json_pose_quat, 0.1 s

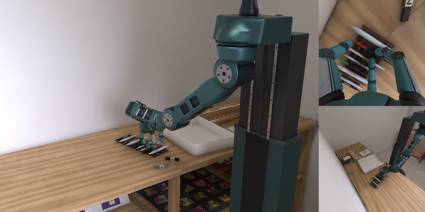R 26 -541 37, -22 -4 -97, 96 18 -23, 48, tips 0 -61 153, 16 9 152, -16 9 152. Base. Camera 960 799 747, -56 -77 -30, -81 59 0
{"arm": {"position": [0.026, -0.541, 0.037], "rotation": [0.071, -0.634, -0.765, 0.088], "gripper": 0.048, "thumb": [0.000, -0.061, 0.153], "index": [0.016, 0.009, 0.152], "middle": [-0.016, 0.009, 0.152]}, "base": [0.000, 0.000, 0.000]}

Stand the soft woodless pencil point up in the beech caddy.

{"arm": {"position": [0.032, -0.539, 0.044], "index": [0.015, 0.009, 0.152]}}
